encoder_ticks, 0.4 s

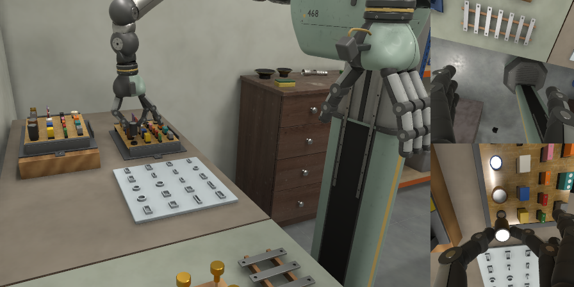R joints 98 57 -118 96 -69 4 -43, 503 -379 93, -4 1 -100, -99 15 4, 19, tips 0 -19 144, 23 78 145, 0 18 146, -23 79 145. L joints 141 59 -134 132 -76 19 -115, 398 311 273, 0 1 -100, 0 -100 -1, 126, tips 0 76 145, 23 -74 147, 0 -74 147, -23 -74 147. Torso joints 792. Base. Camera 860 598 433, -52 -77 -37, -84 55 3
3158,2694,702,3138,1264,2092,1559,19,0,-19,144,23,78,145,0,18,146,-23,79,145,3652,2723,520,3544,1182,2261,737,126,0,76,145,23,-74,147,0,-74,147,-23,-74,147,792,0,0,2048

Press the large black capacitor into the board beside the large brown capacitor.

3144,2694,691,3126,1283,2085,1549,4,0,-6,140,23,78,144,0,-2,138,-23,78,145,3652,2723,520,3545,1182,2259,737,126,0,76,145,23,-74,147,0,-74,147,-23,-74,147,793,0,0,2048
